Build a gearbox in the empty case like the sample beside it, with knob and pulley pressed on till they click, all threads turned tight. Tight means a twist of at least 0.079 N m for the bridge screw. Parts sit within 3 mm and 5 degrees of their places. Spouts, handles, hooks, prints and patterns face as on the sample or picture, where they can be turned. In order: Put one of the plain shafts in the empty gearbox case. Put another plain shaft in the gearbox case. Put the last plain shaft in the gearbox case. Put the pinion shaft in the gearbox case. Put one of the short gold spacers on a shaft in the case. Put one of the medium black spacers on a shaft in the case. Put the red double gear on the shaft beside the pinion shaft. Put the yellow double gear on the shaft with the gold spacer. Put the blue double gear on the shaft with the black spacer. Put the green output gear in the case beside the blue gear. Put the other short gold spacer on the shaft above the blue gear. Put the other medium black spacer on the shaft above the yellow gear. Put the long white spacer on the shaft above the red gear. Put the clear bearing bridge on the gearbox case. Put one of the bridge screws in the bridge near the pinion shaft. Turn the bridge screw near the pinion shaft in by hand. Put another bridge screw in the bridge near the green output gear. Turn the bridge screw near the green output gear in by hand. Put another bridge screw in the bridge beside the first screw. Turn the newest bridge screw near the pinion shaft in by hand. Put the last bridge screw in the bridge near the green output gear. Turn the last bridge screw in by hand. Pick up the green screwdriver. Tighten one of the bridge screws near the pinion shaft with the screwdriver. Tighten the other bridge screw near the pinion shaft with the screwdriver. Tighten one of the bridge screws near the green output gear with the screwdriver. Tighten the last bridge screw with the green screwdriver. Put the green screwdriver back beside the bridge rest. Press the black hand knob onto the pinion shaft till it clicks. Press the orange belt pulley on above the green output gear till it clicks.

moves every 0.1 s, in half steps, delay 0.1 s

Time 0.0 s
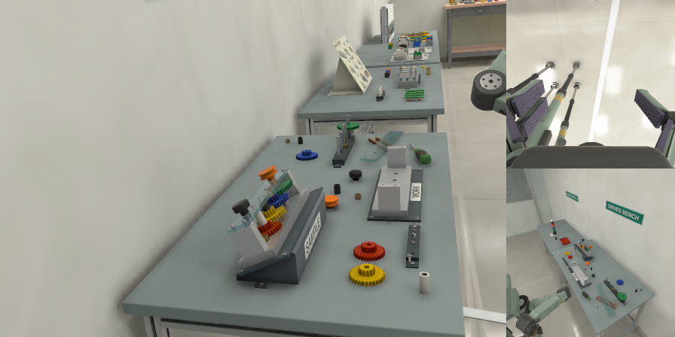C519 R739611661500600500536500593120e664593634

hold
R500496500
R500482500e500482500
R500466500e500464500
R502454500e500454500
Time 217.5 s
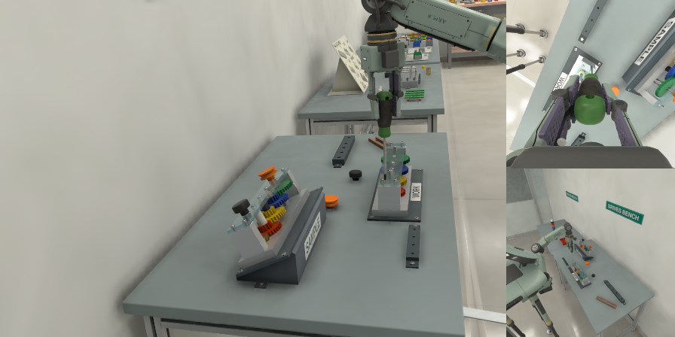C519 R566577544500600500405500469033e642555513

R499498508500412500500e501490506
R499500508500414500500e497496504
R499500508500410500500e497496504
R497500508500410500500e492504501
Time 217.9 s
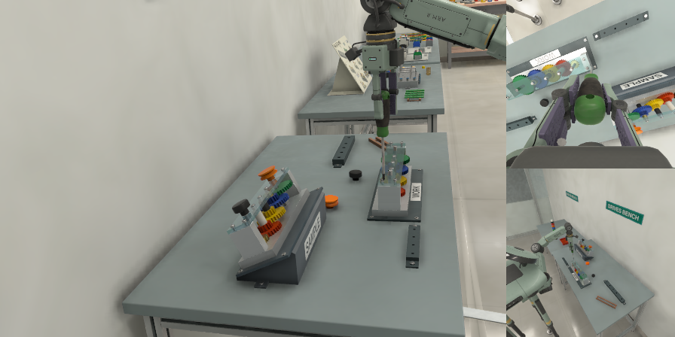C519 R566576545500600500444500417033e642553514

R499500508500412500500e497496504
R499500508500412500500e499496504
R499498508500412500500e499496504
R499500508500412500500e496502501
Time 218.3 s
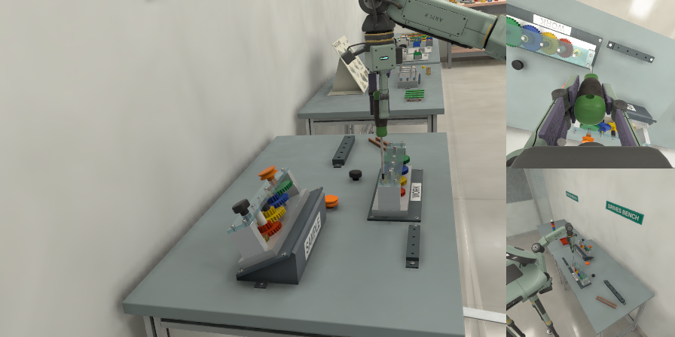C519 R566577547500600500508500400033e641553515

R499500508500412500500e496500501
R499500506500418500500e503490507
R499498504500448500500
hold
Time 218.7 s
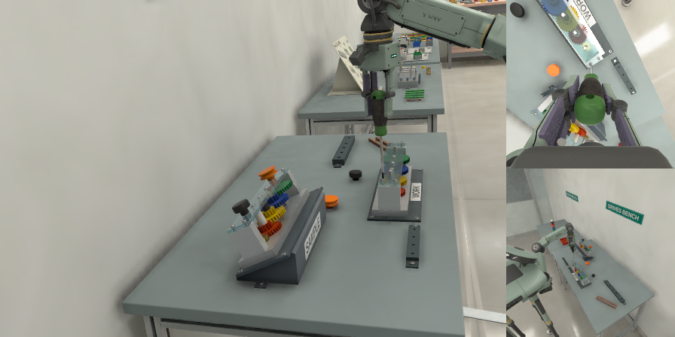C519 R565577549500600500566500425033e641552516

hold
R500500500
R500500502
R499498506
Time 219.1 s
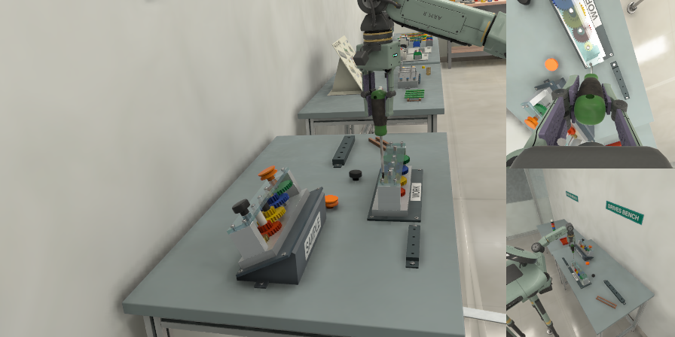C519 R565576549500600500572500431033e641551516

R500496510
R500500510
R501504504
R500510500
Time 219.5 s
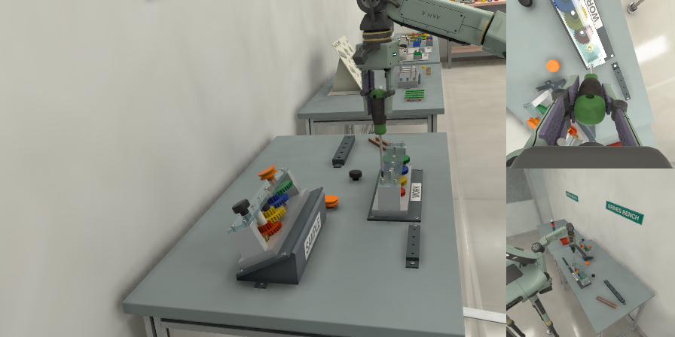C519 R565576551500600500572500430033e641551517

R500512500500504500500
R500512500500528500500
R502512498500558500500
R503512496500588498500
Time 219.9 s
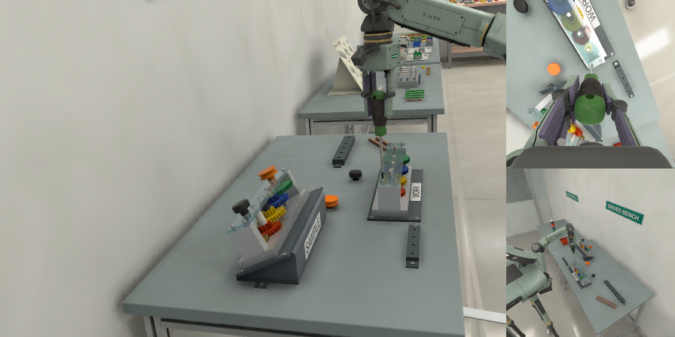C519 R566577551499600500561500421033e641552516

R503512496500606498500
R503512494500618498500e484532487
R501512492500620498500e495516491
R501512492500622498500e501508494
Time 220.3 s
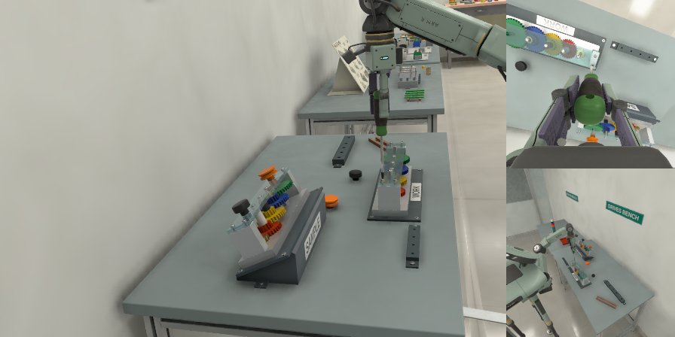C519 R567577550500600500487500401033e637558513

R499512494498618500500e503504494
R497512493498620500500e503504496
R495512493500620500500e501504496
R495512493500616500500e501504496
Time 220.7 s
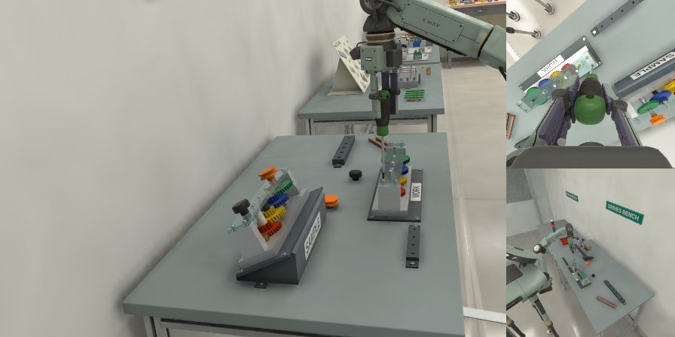C519 R567577549500600500415500448033e638559513

R495512495500616500500e501504496
R493512495500618500500e501506496
R490512496500618500500e498506498
R490512498502618500500e498506498
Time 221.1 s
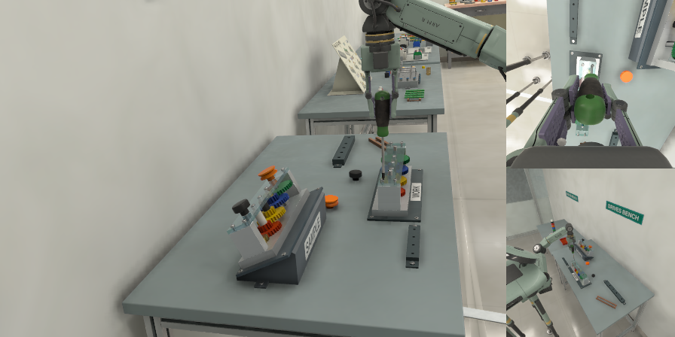C519 R566577548500600499405500531033e637558513

R492512501502620500500e498506498
R492512501502618500500e498506498
R491512503502614500500e496506497
R493512503502598498500e496506497
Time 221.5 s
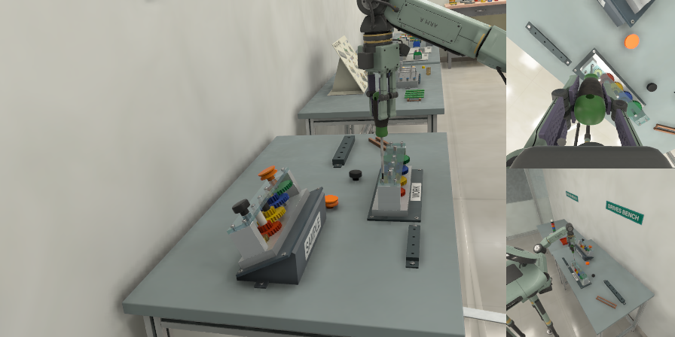C519 R565577548500600499463501593033e637558514

R495512503502578498500e498506498
R498512502502544500500e499508496
Re499508494
hold
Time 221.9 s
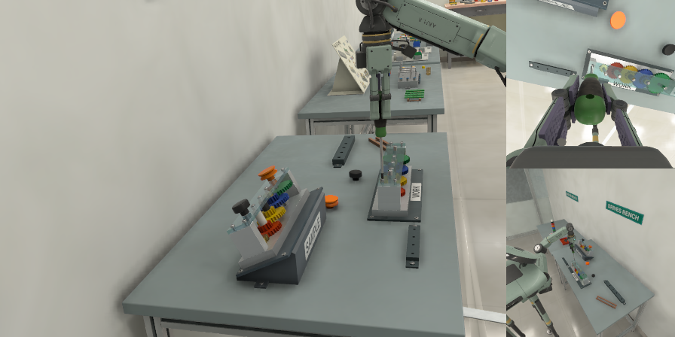C519 R564577548499600499509501600033e636558514

hold
R498502500
R498496500502496498500e505490505
R500494500502472498500e511480508
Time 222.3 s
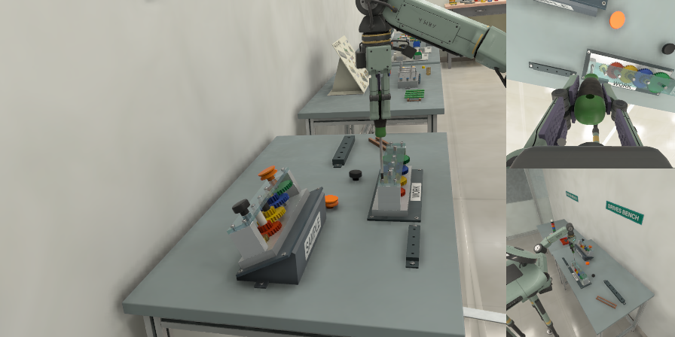C519 R564577548500600500509500600033e636558514

R502492498500442500500
R503496496500416502500
R505500497500398502500e518480503
R506500499500390500500e512490500
